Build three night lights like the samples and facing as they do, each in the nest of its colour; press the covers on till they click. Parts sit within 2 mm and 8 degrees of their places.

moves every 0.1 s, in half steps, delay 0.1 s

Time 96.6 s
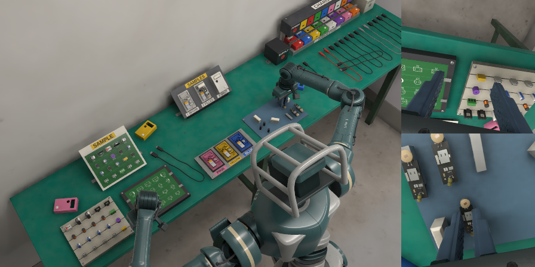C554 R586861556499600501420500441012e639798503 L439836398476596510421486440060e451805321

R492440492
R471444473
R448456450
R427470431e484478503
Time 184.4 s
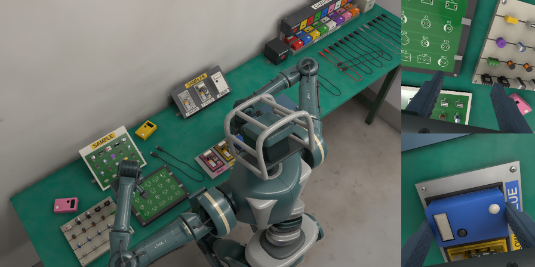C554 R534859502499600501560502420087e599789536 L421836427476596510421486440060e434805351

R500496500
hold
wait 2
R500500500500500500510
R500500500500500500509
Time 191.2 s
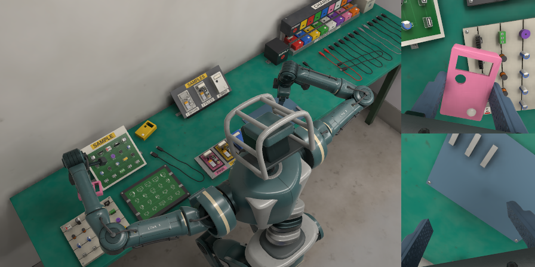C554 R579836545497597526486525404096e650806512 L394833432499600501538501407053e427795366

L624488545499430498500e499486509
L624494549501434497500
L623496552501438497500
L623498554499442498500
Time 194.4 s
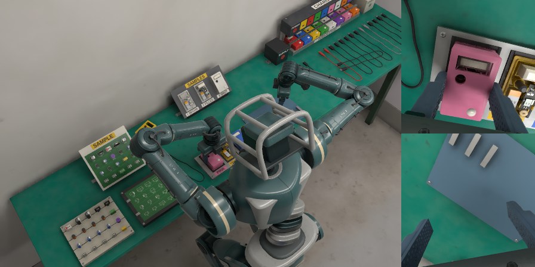C554 R579836545497597526486525404096e650806512 L503858479498600500580501560053e449770440

hold
hold
L500502500
L500506500
L500512500
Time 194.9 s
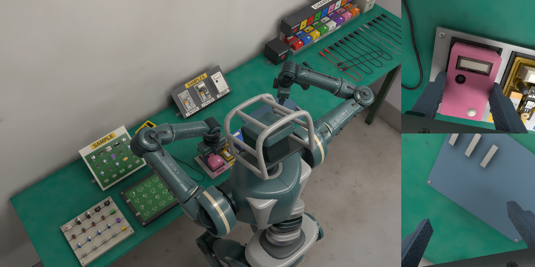C554 R579836545497597526486525404096e650806512 L503858479498600500580501560053e449770440

L500512500
L500516500
L500522500
L500524500
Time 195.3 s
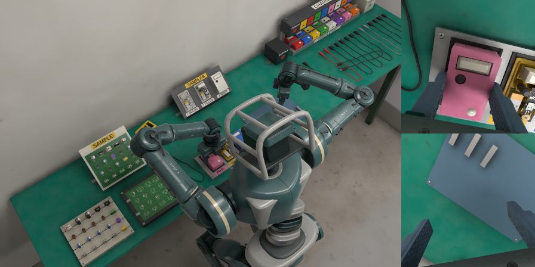C554 R579836545497596526486526404096e650805512 L503859479498600501580501560053e449771440

L500526500
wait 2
L500520500
L500512500
L500504500
L500498500
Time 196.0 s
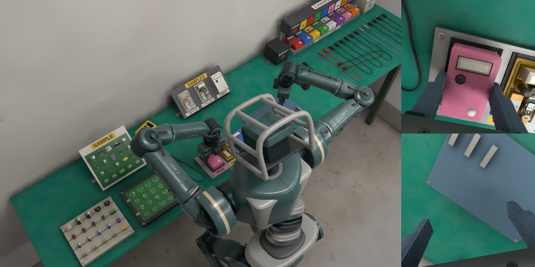C554 R579837545497597526486525404096e650806512 L503859479498600501580501560053e449771440

hold
L500498500
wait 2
L500500500502500499510
L500500500500500500509
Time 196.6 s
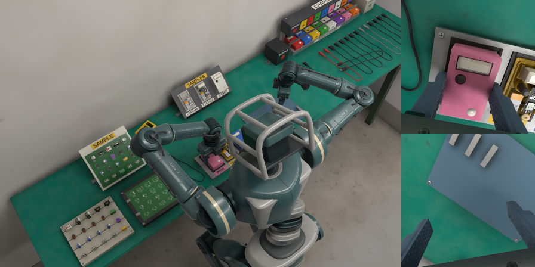C554 R579836545497597526486525404096e650806512 L503859479499600500580501560053e449771440

hold
hold
L500500500
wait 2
L500488500
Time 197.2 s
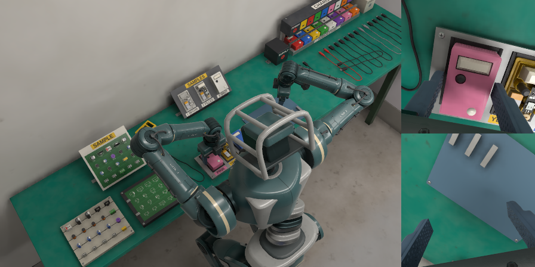C554 R579836545497597526486525404096e650806512 L503859479498600500580501560062e449771440

L498472501502502499500
L492452506502508499500
L478440514500516500508
L451444534498526501500
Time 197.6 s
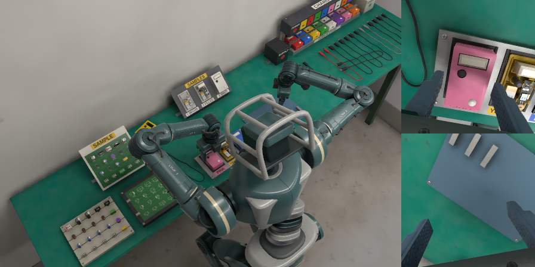C554 R579836545497597526486525404096e650806512 L501850481499600501584500555063e447768436

L424456550500536500500
L405472563499548498500
L397482569500556500500
L397492569500556500500e483532501
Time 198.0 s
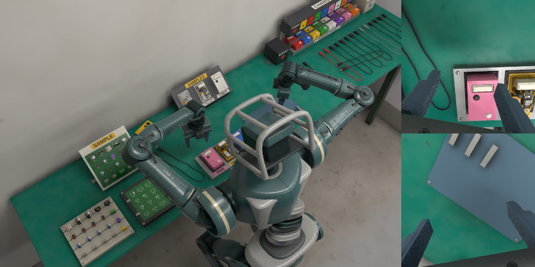C554 R579836545497597526486525404096e650806512 L483843493500600501597500526070e441774432

L397496569500554500500
L397500569501550502500
L397504569501548502500
L397508569501550502500
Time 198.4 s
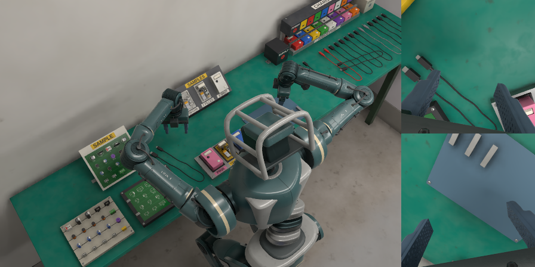C554 R579836545497597526486525404096e650806512 L458842508500600500599500486070e439781435

L399512570501552502500
L403518568503554501500
L408526564503552501500
L423540553501542502500
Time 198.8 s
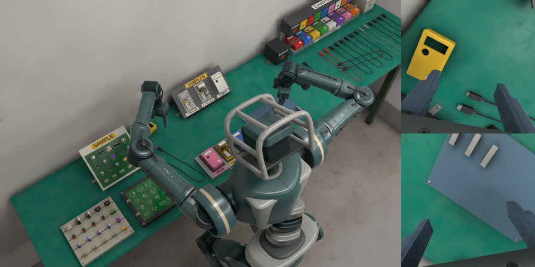C554 R579836545497597526486525404096e650806512 L441845520500600500589500455070e444790445

L440548543501532502500
L466544528501522502500
L484534513501514502500
L496518506502508504500
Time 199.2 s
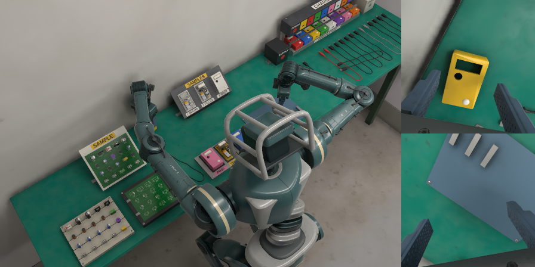C554 R579836545497597526486525404096e650806512 L432854526500600500580500440070e450799453

hold
hold
hold
L498506494
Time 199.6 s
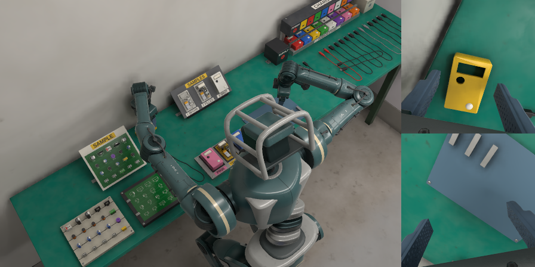C554 R579836545497597526486525404096e650806512 L432855526499600501579501439070e450799453

L493512488
L488518481501500497500
L487522480
L492526486
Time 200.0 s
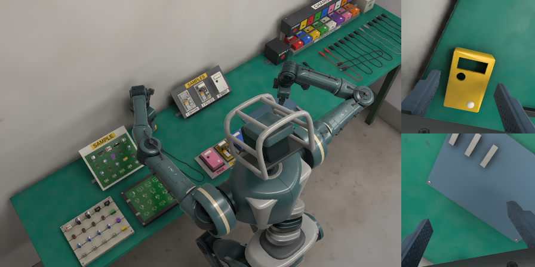C554 R579836545497597526486525404096e650806512 L430858523500600501579501439070e446800449

L498526494
L500524500
L500520500
hold
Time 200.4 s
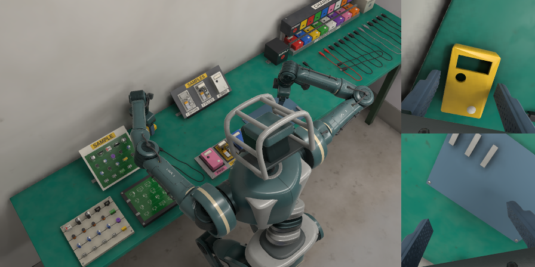C554 R579836545497597526486525404096e650806512 L429863522500600501579501439070e445802448

L500504500
hold
hold
L501498502500500500476
hold
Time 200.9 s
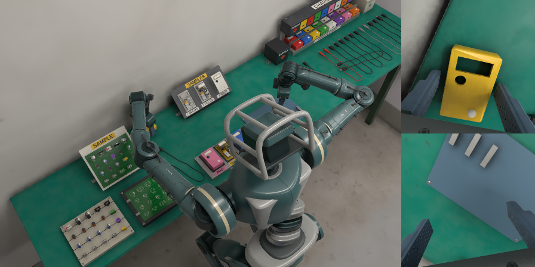C554 R579836545497597526486525404096e650806512 L429864522500600501579501439067e445802449

hold
hold
hold
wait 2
L499500498500500500490
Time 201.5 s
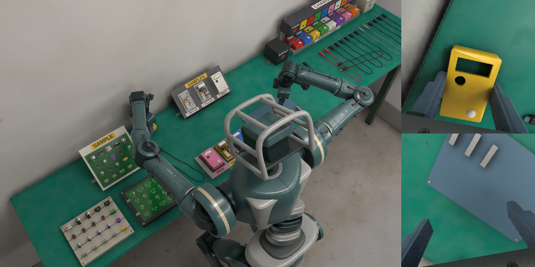C554 R579836545497597526486525404096e650806512 L429863522500600501579501439053e445802449

hold
L500500500
hold
hold
